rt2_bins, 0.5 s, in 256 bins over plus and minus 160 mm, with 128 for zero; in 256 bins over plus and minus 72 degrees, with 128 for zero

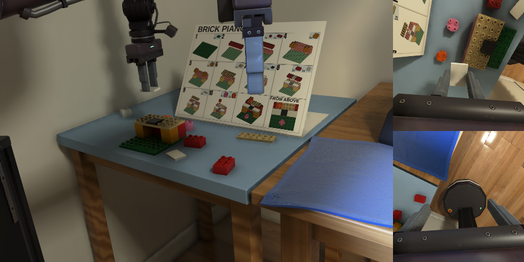R 374 43 1008, 0 0 -100, 0 -100 0, 110. L 97 506 893, 0 0 -100, -34 -94 0, 31. Base. Camera 360 -494 1129, -13 93 -35, 99 11 -9

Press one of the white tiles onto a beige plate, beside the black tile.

0 128 128 128 128 128 128 0 115 85 91 128 128 112 255 128 128 128
